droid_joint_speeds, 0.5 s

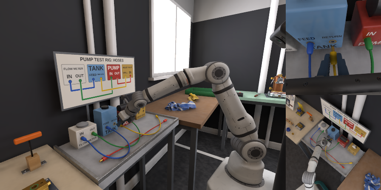R joints -41 21 95 -38 31 56, 609 375 62, 65 14 -74, 20 -98 0, 15. Torso joints 229. Camera -46 781 391, 73 -66 -20, -67 -74 -2

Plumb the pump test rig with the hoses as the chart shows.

[0.05, 0.12, -0.16, 0.08, 0.01, -0.12, 1.00, 0.000]
